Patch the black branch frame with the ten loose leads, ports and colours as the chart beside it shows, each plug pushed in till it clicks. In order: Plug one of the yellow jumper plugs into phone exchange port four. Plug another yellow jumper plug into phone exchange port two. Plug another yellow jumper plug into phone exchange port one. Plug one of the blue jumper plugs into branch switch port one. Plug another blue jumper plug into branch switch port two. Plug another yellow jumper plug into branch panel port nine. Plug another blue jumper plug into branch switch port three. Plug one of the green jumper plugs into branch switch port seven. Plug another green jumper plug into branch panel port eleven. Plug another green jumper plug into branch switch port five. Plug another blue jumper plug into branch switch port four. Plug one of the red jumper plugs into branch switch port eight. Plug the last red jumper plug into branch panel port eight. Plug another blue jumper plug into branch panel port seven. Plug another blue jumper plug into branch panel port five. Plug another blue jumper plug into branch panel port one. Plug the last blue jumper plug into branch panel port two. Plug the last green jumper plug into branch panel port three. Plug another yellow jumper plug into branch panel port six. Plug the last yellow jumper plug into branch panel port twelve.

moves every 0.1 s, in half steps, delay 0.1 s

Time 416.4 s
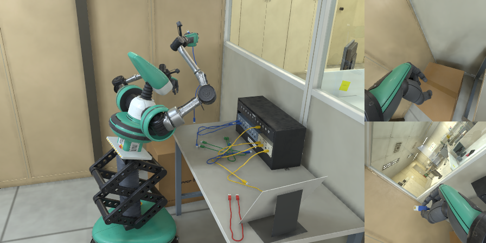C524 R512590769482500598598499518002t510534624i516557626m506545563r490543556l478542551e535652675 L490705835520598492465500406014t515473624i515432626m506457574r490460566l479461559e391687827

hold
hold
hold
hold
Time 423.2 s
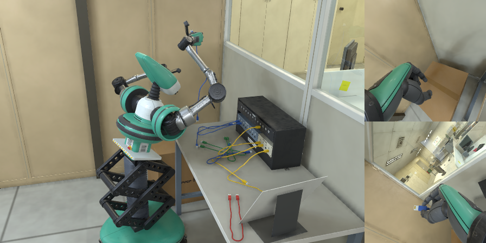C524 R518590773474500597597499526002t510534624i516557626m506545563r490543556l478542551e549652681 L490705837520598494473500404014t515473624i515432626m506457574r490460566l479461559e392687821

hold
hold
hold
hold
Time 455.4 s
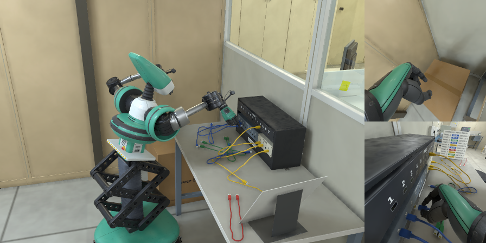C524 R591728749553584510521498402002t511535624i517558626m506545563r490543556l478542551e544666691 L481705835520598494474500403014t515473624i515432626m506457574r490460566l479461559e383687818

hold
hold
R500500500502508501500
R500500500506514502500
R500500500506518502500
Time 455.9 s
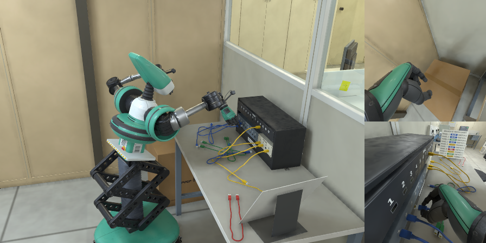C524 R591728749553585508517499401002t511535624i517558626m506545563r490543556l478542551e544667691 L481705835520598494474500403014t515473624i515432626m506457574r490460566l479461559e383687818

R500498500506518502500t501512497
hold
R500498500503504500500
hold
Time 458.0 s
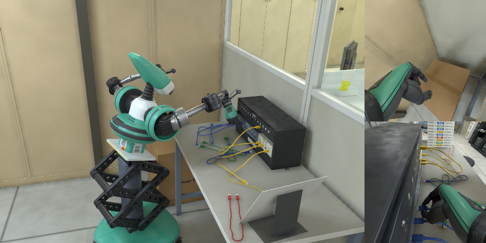C524 R594728750551585508497511401002t509534623i516557626m506545563r490543556l478542551e544670694 L480705835520598494474500403014t515473624i515432626m506457574r490460566l479461559e383687818

Rt506516495i503485494
Rt506518494i503482493
Rt506520494i504479492
Rt506522492i504477490
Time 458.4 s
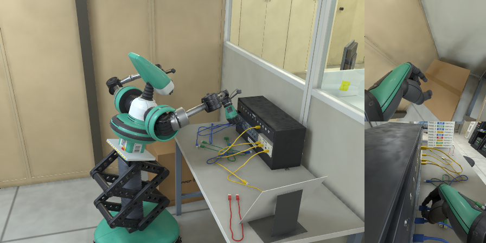C524 R594728750551585508497511401001t509535623i516557626m506545563r490543556l478542551e544671695 L480705835520598494474500403014t515473624i515432626m506457574r490460566l479461559e383687818

R504502501501500498500t507525490i505473487
R510504502503504500500t508530487i506468483
R518504505506508499500
R520504509507510500500t509530487i505468483
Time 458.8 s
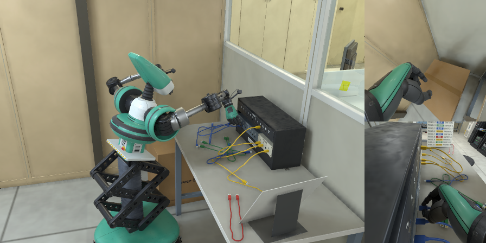C524 R595728750551585508495512401000t507537623i517557626m506545563r490543556l478542551e544671695 L480705835520598494474500403014t515473624i515432626m506457574r490460566l479461559e383687818

R522502510507510500500t511528487
R524504512507510500500
R525506513506508499500t515525489
R524506512506506499500t515524490i506466482
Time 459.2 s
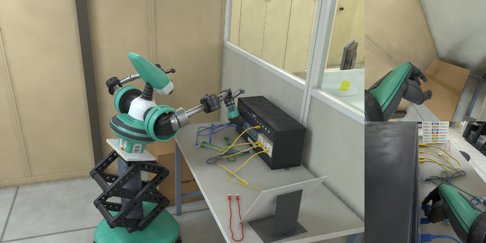C524 R597728751551586507487516402000t502542620i517559626m506545563r490543556l478542551e543673698 L480705835521598494474500403014t515473624i515432626m506457574r490460566l479461559e383687818

R522508510
R520508509
hold
hold
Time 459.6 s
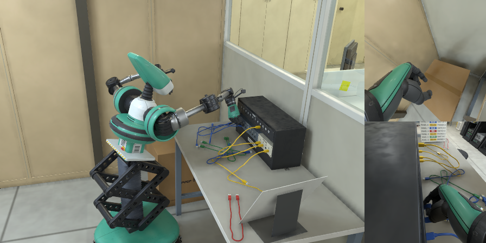C524 R598728752551586507484518403000t500545619i516561627m506545563r490543556l478542551e542674700 L480705835521598494474500403014t515473624i515432626m506457574r490460566l479461559e383687818

R508510506t514515495i505472488
R498510503t505505499i501490497
R498508503t500499500i500501500
hold
R502504504502500501500t500499500i500501500
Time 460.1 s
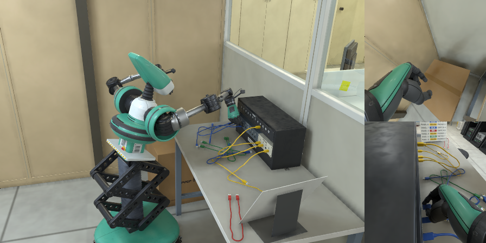C524 R598728752552585507485518403000t499543619i516562627m506545563r490543556l478542551e543674698 L481705835520598494474500403014t515473624i515432626m506457574r490460566l479461559e383687818

Rt501498500i500501499
Rt503493501i500503499m500500502r500499501l500499501
Rt509489504i499503499m500501504r500499502
Rt509489504i499502499m500500505r500498506l501498505
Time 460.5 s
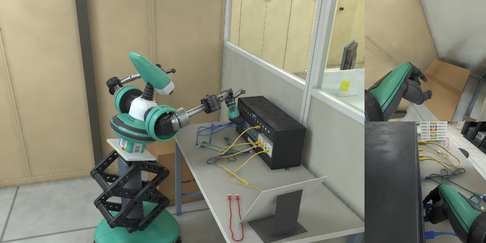C524 R598729752552585508484519403000t500541619i516565626m506545563r490543556l478541551e543674699 L480705835520598494474500403014t515473624i515432626m506457574r490460566l479461559e383687818

R496500499498496496500t511488504i499499499m500498507r500499504l501499504
R491502499496490495500t511489504m500498506l501498504
R488502496493482493500t512489503i500498500r500498503l500500504
R485502494489476488500t510489503m500500502r500498503l500500504
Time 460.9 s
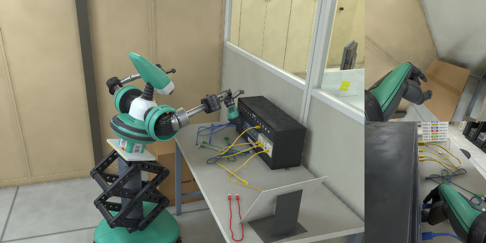C524 R597729752553585509488517402006t511534623i515566625m507543571r490541561l479539556e543673697 L480705835520598494474500403014t515473624i515432626m506457574r490460566l479461559e383687818

R483502493488474486500t508489502m500500502r500499503
R482502495488472486500
R480504493488472486500t501493501r500501502
R477504494486472488500e499476484
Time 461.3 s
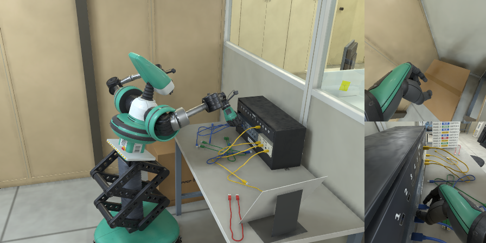C524 R594729750558580512507510401013t524527625i515565625m507543573r490539564l478539559e544669692 L481705835520598494474500403014t515473624i515432626m506457574r490460566l479461559e383687818

R481504496490476490500t496495501
R485502497491482491500t495496501
Rt493496501
R496502499498496499500t492497500
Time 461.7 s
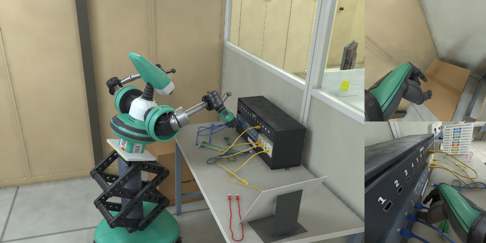C524 R591730749562576516524502403013t523526625i515565625m507543574r490540566l478539560e544665689 L480705835520598494474500403014t515473624i515432626m506457574r490460566l479461559e383687818

Rt492498500
Rt496507499i500495500
R500498500t499509499
Rt501508499i501495500
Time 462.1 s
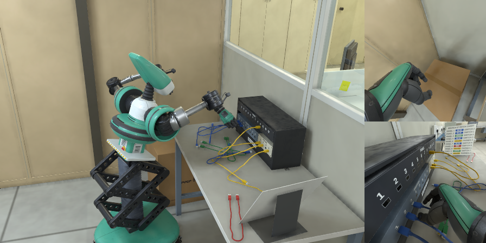C524 R590730750562576517526501403013t514525625i515564626m507543574r490540566l478539560e544665689 L480705835520598494474500403014t515473624i515432626m506457574r490460566l479461559e383687818

Rt501506500i501494500
Rt501505500
Rt501504500i500499500
Rt501505500
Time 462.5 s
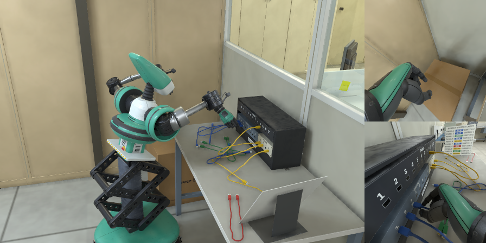C524 R590730749562576517526501403001t515535625i516558626m507543574r490540566l478539560e544665689 L481705835520598494474500403014t515473624i515432626m506457574r490460566l479461559e383687818

Rt500505500
Rt500505500
Rt500507500
Rt500507499
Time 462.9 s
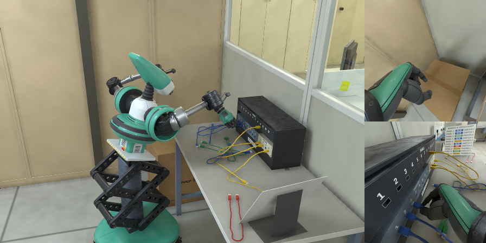C524 R590730750562576517526501403000t515539625i516559626m507543574r490540566l478539560e544665689 L480705835520598494474500403014t515473624i515432626m506457574r490460566l479461559e383687818

Rt501507499
Rt501506498i501492498
Rt503521490i504478491m500500498r500500498l500500498
Rt505534481i507465482m500500497r500500497l501500497
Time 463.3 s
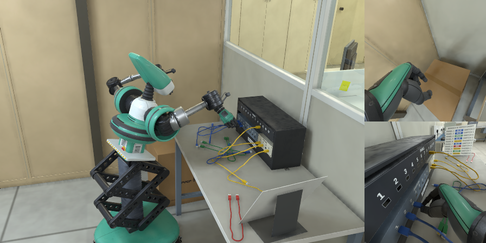C524 R590730750562576517526501403000t514542625i516560626m507543574r490540566l478539560e544665689 L480705835520598494474500403014t515473624i515432626m506457574r490460566l479461559e383687818

Rt506539476i508462477m500500497
Rm500500497r500500497l501501497
Rm500500497r500500497
Rm500500497l500500498
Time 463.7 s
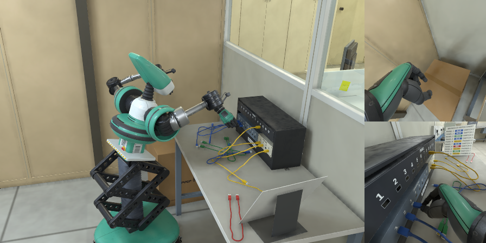C524 R590730749562576517525501403000t516545624i516555625m507543570r491540562l479540556e544665689 L480705835520598494474500403014t515473624i515432626m506457574r490460566l479461559e383687818

Rm500500497r500500497l500500498
Rm500500497l500500498
Rt504534479i507467480
R503504502t502520489i504479489m500500502r499500502l500500501
R503506502499498502500t500498498i501497498m500501504r499500504
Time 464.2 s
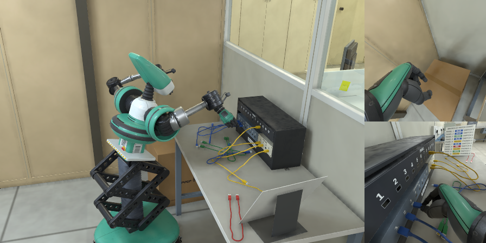C524 R590730749562576517525500403000t516545624i516555625m507544566r491540559l479540553e544665689 L480705835520598494474500403014t515473624i515432626m506457574r490460566l479461559e383687818

Rt499488501i499506501m500500504r500499504l500499505
Rt499487501i498507501r500500502
Rt500488501i499508501m499500502r500500502l500499504
R502500501t500504501i500498501m499500504r500501503
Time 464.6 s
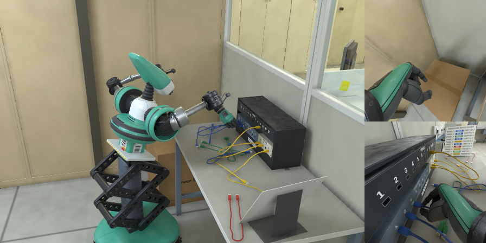C524 R590730750562577517526500403001t515535624i516558625m507544570r490539563l479539557e544665689 L480705835520598494474500403014t515473624i515432626m506457574r490460566l479461559e383687818

Rt500506500i500498500
Rt500508500i500501500
Rt500506499i500502499
R500500500t501514495i502485495m500500499l501500499
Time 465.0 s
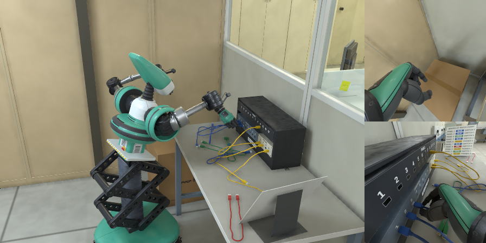C524 R590731750562577517526500403001t515536625i515561626m506544574r490540565l478539559e544665689 L481705835520598494474500403014t515473624i515432626m506457574r490460566l479461559e383687818

Rt503527488i505470488m500500497r500500497l501501498
Rt505531484i507466484l501500497
Rt504522489i505476489m500500497r500500497
Rt502520490i504480490m500500497r500500497l500500498
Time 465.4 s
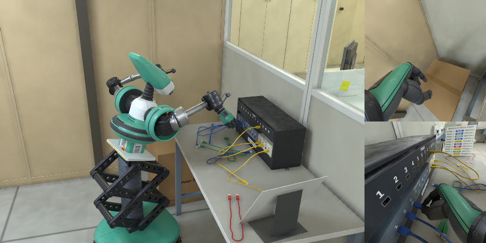C524 R590731749562577517526500403000t516544623i517552624m506544572r490540563l479539557e544665689 L480705835520598494474500403014t515473624i515432626m506457574r490460566l479461559e383687818

Rt502521490i504479490m500500497r500500497l500500498
Rt503522489i505478489m500500497l500501498
Rt503524488i505476488m500500497r500501498l500501498
Rt503525487i505475486m500500497
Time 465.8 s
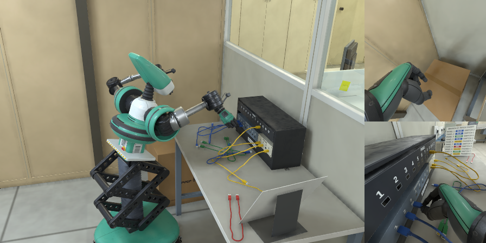C524 R590731749562577517526500403000t515544623i517553624m506544568r490540560l479540554e544665689 L480705835520598494474500403014t515473624i515432626m506457574r490460566l479461559e383687818

Rt500501500i500499500m500499506r500500506l500499505
R508500503t502516493i503485493m500499505r500500504l500499504
R512500504t504529484i506472484m500500501r499500501l500500501
R518498505t505534480i507467479m500500497r500500497l501501498
R521498508r500500497
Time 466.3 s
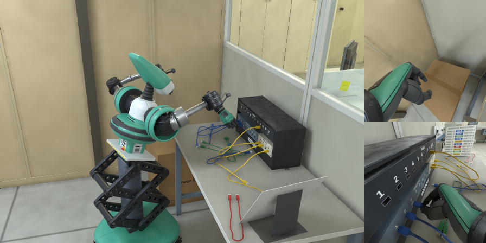C524 R590731749561577516526500403000t516544623i517553624m506543571r490541563l478539557e544666689 L480705835520598494474500403014t515473624i515432626m506457574r490460566l479461559e383687818

R524500507m500500497r500500497l501501498
R521500505m500500497l500500498
R523498506m500500497r500501497l500500498
Rm500500497l500500498
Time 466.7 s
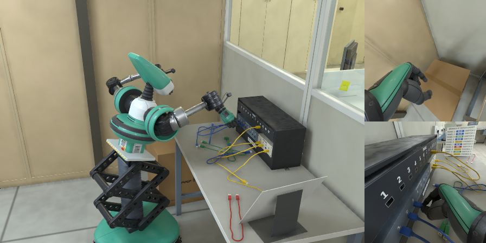C524 R592731750561578516526500403000t515544623i517553624m506544567r490541559l479540554e544666690 L480705835521598494474500403014t515473624i515432626m506457574r490460566l479461559e383687818

Rr500501498l500501498
R523500506m500501498r499501498
Rm500501498l500501499
Rr500501499l500501499
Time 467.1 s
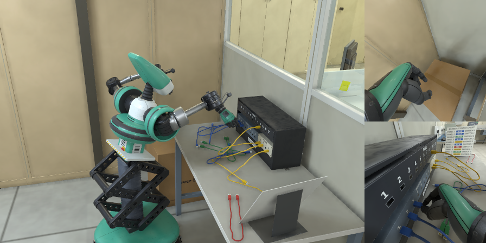C524 R592731750561578516526500403000t515544623i517553624m506544564r490542557l478541552e544666690 L480705835521598494474500403014t515473624i515432626m506457574r490460566l479461559e383687818

R521500505t505532481i507468480
R510500502t503520489i504478488m500500502r500500502l500499501
R500500500t501500499i501497498m500499507r500498506l501499503
R500500500t500486502i499510501m500500507r500497507l501498507
